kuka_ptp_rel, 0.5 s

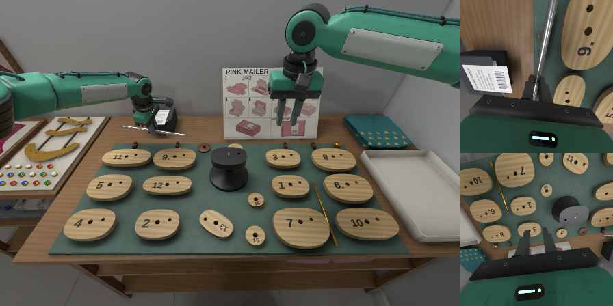R joints 109 36 -95 99 106 -94 63, 578 -144 1092, 1 0 -100, -1 100 0, 26. L joints 101 29 -125 61 108 -63 108, 785 307 894, 14 3 -99, -98 16 -14, 11. Torso joints 602. Base. Head 0 44. Camera 139 1 1397, 72 0 -70, 0 -100 0

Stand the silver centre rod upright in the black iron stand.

L: PTP_REL {A1 3.03, A2 5.86, A3 3.20, A4 12.56, A5 -13.44, A6 9.21, A7 -4.57}
L: GRIP(0.1)
